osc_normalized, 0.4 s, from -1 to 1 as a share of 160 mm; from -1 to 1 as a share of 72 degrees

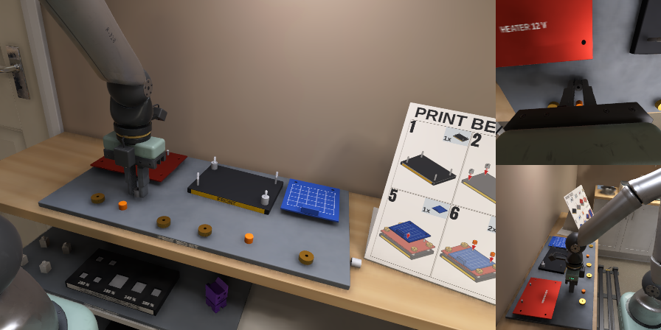R 367 -14 877, 0 1 -100, -1 -100 -1, 15. Camera -142 -354 1261, 87 18 -46, 25 -96 9

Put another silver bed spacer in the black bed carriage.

[0.031, -0.056, 0.371, 0.000, 0.000, 0.000, 1.00]
